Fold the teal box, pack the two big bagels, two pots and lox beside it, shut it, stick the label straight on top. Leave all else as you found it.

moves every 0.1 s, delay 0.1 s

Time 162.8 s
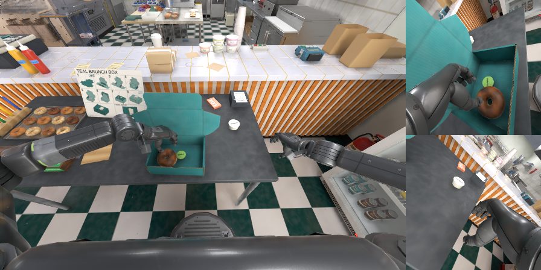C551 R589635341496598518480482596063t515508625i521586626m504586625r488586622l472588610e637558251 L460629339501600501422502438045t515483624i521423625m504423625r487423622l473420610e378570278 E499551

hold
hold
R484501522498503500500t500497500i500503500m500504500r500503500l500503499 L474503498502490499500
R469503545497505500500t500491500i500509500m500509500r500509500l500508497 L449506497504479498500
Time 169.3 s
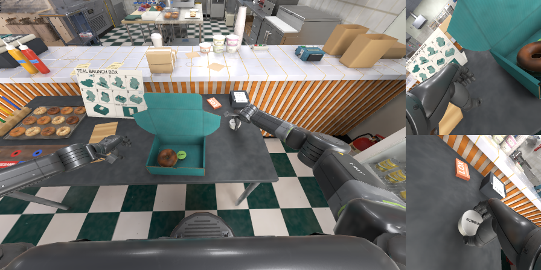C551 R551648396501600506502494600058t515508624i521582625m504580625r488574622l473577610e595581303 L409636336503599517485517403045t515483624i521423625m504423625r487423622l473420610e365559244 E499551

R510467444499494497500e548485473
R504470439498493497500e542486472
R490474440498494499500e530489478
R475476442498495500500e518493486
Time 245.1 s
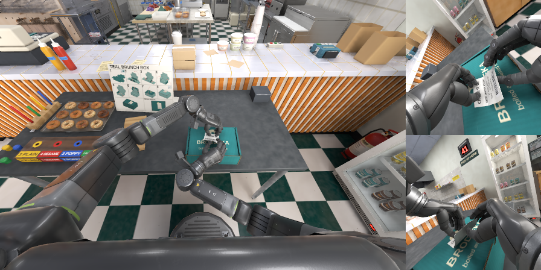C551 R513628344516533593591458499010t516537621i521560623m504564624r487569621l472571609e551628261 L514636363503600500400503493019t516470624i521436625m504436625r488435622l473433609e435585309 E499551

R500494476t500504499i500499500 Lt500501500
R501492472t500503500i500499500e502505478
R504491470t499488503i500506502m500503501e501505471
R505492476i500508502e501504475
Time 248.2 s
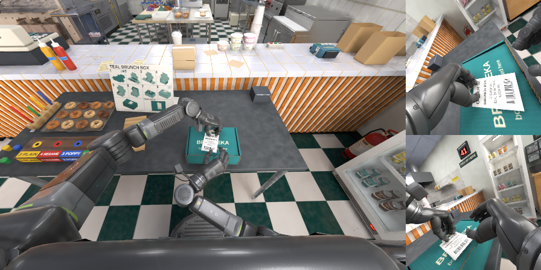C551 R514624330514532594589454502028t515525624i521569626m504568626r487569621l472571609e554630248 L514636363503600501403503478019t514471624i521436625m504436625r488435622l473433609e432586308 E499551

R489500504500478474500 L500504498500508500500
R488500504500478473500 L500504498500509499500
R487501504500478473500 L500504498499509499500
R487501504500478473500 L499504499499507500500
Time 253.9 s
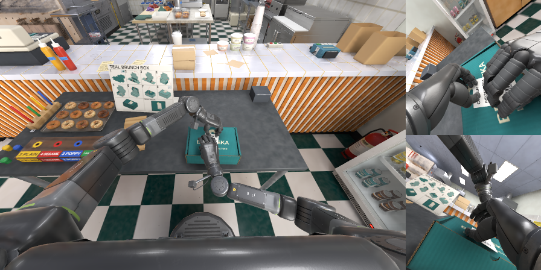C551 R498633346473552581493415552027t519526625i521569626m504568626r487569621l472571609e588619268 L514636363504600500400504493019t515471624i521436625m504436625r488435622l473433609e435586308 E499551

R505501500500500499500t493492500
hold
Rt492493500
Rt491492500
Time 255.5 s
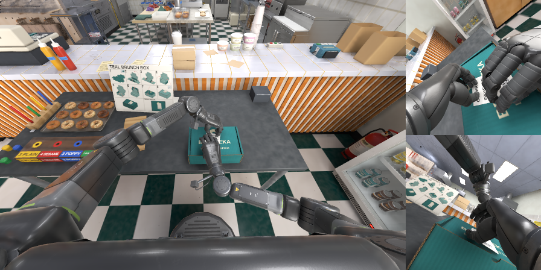C551 R500633345472552581492415552029t514524624i521569626m504568626r487569621l472571609e589619267 L514636363504600500400504494017t514468624i521436625m504436625r488435622l473433609e435586308 E499551

Lt500510502
hold
R503500500 Lt501509502
R503499501t493495500 L498504499
R503498501
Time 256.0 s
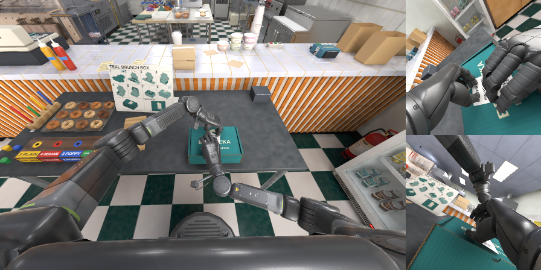C551 R500633345473552581492415552029t514524625i521569626m504568626r487569621l472571609e589619267 L514636363504600500400504494020t514471624i521436625m504436625r488435622l473433609e435586308 E499551

R504497500t493496499 Lt501508502
Lt502508502
R503498500t493498499
hold
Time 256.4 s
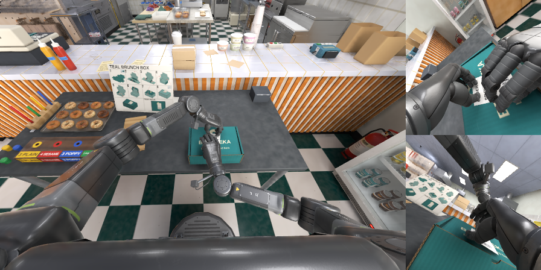C551 R500632345473552581492415552031t514522624i521569626m504568626r487569621l472571609e589619267 L514636363504600500400504494020t515471625i521436625m504436625r488435622l473433609e435585308 E499551

Rt494500500
Lt501507501
Rt494501500
R502497500t494502499
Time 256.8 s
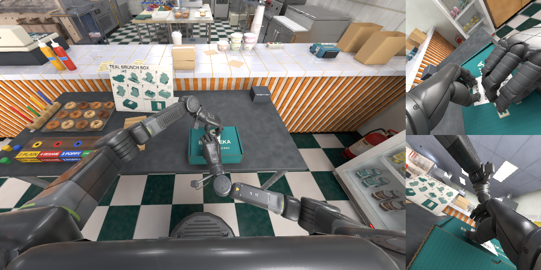C551 R500632345473552581492415553031t514522625i521569626m504568626r487569621l472571609e589618267 L514636363504600501400504494020t515471625i521436625m504436625r488435622l473433609e435585308 E499551

R503496500
R503495500t495502499
R503496501t495502499
R503497501
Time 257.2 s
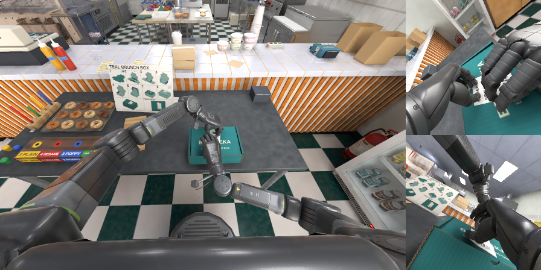C551 R500631345473552581492415553029t514524624i521569626m504568626r487569621l472571609e590618267 L514636363504600501400504494020t515471625i521436625m504436625r488435622l473433609e435585308 E499551

Lt501506501
hold
hold
R502498502501505497500 Lt502506501
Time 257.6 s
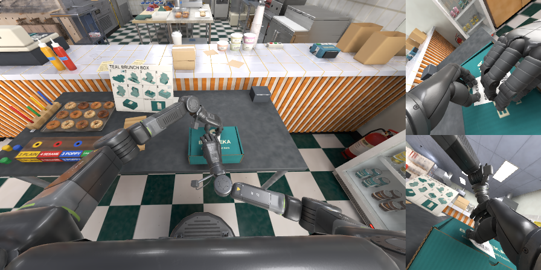C551 R500631345473553581492415553028t515525624i521569626m504568626r487569621l472571609e590618267 L514636363504600501400504494020t515471624i521436625m504436625r488435622l473433609e435585309 E499551

R501497501501509494500t495502500
R501496501501511492500
R501496501502512492500e483507501
R501496501502512492500t495501499 Lt502506501
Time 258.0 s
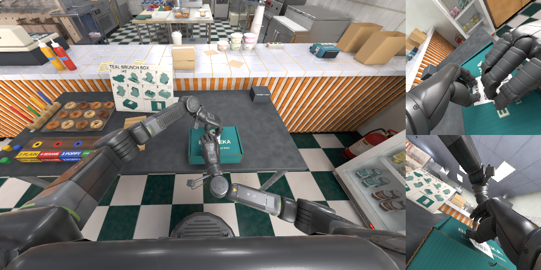C551 R501630345485554583492416553027t515526625i521569626m504568626r487569621l472571609e584621266 L514636363504600501400504494020t515471624i521436625m504436625r488435622l473433609e435586309 E499551

R501497502502511493500
R501498502501508495500
Rt496499500
Rt497498500
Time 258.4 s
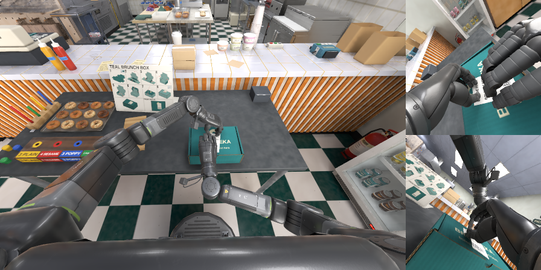C551 R501629345500553585492415553026t513528624i521569626m504568626r487569621l472571609e579623266 L514636363504600501400504494020t515471624i521436625m504436625r488435622l473433609e435585309 E499551

hold
Rt499497501
R502500501 Lt502505501
R503499500t501497501
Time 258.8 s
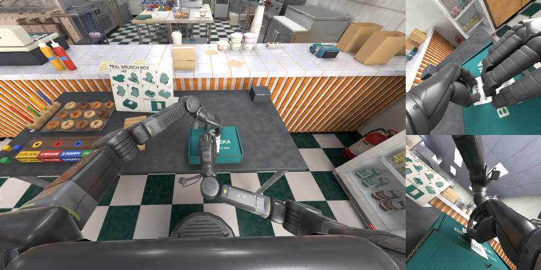C551 R501629345501553585492415553026t512527624i521569626m504568626r487569621l472571609e578623266 L514636363504600501400504494020t515471624i521436625m504436625r488435622l473433609e435585308 E499551

R505499499
R505498499t500496500 Lt502505502
R501500498t500496500
R495503497
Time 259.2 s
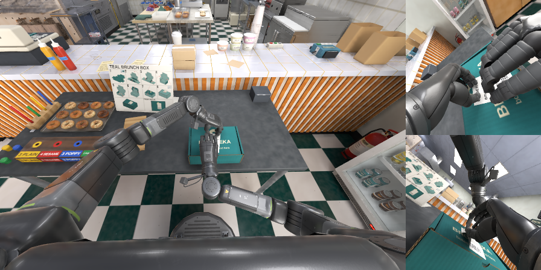C551 R503628345501553585492415552027t514527624i521569626m504568626r487569621l472571609e580623266 L514636363504600501400504494020t515471625i521436625m504436625r488435622l473433609e435585308 E499551

R493507497 Lt502505501
R496510498t501500500
R502510498t501502500
R507506498
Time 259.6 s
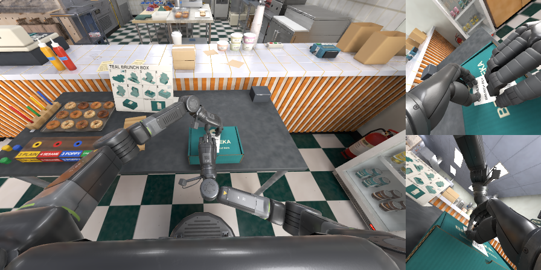C551 R501632344501552585492415552030t514523624i521569626m504568626r487569621l472571609e579624265 L514636363504600501400504494020t515471625i521436625m504436625r488435622l473433609e435585308 E499551

R509501499
R508499500
R505499500
hold
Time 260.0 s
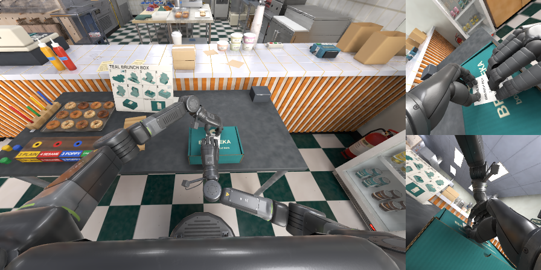C551 R504633344501552585492415552028t515526624i521569626m504568626r487569621l472571609e581623264 L514636363504600501400504494020t515471625i521436625m504436625r488435622l473433609e435585308 E499551

Lt502504500
hold
hold
hold
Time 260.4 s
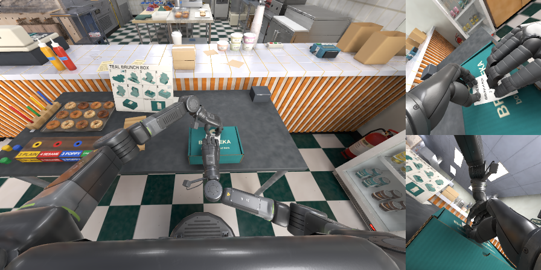C551 R504633344501552585492415552028t515526624i521569626m504568626r487569621l472571609e581623264 L514636363504600501400504494020t515471624i521436625m504436625r488435622l473433609e435585308 E499551

Lt501504501
hold
R499499499
hold
hold
Lt501504502
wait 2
R503498500 Lt501504501
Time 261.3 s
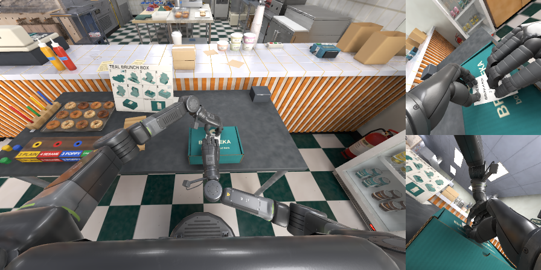C551 R504633344501552585492415552028t515526624i521569626m504568626r487569621l472571609e581623264 L514636363504600501400504494020t515471625i521436625m504436625r488435622l473433609e435585308 E499551

R506497500
R507497501
R507497501
R507497501 L498505498500497500500
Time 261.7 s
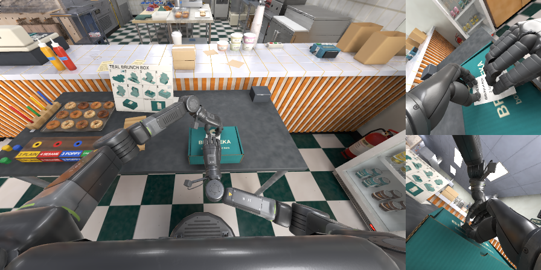C551 R506632344501552585492415552028t515526624i521569626m504568626r487569621l472571609e583622264 L514636363504600501400504494020t515471625i521436625m504436625r488435622l473433609e435585308 E499551

R507498500 L498505498500494500500
R506499499e507496502 L498505498500492500500
R506499499 L498505498499492500500
R506499499 L498505498499492500500t502503500
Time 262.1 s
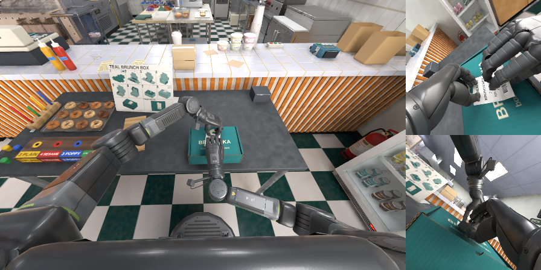C551 R509632344501552585492415552028t515526624i521569626m504568626r487569621l472571609e586621264 L514636363503600501401504486020t514471625i521436625m504436625r488435622l473433609e433586308 E499551

R506499499 L498505498499492500500
L498505498500495499500
R502499500 Lt503502501
hold
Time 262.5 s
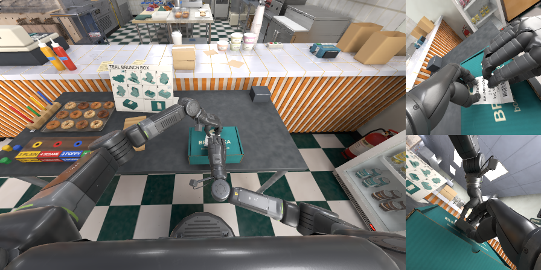C551 R511632344501552585492415552028t515526624i521569626m504568626r487569621l472571609e588621263 L514636363504600501403504478021t514472624i521436625m504436625r488435622l473433609e431587307 E499551

hold
hold
Rt500505500i500493500m500494500r500496500l500495500 Lt502501500
R500500500
R500501500i500493500m500494500r500496500l500495500
